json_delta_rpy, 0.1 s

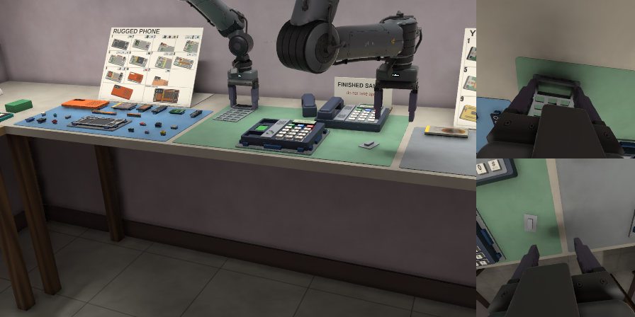R 272 -310 99, 0 0 -100, 0 -100 0, 71. L 548 236 11, -1 0 -100, -6 -100 0, 75. Base. Camera -986 -480 494, 83 41 -38, 42 -91 -6

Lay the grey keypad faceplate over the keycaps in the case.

{"left": {"position": {"x": -1.2, "y": -1.9, "z": 6.0}, "grip": 0.73}}
